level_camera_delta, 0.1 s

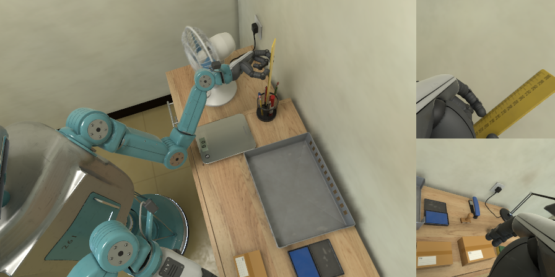R -127 658 -11, 0 100 0, 87 0 -49, 96, tips 15 -12 123, 21 106 124, 4 106 125. L 110 701 564, 92 -1 -40, -40 -6 -91, 18, tips 18 -23 107, 18 -67 108, 6 -44 62. Camera 996, -12 90 42, 99 14 0

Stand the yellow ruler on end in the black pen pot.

R500500500 L504549499501500502485t500489495i502513494m500500500
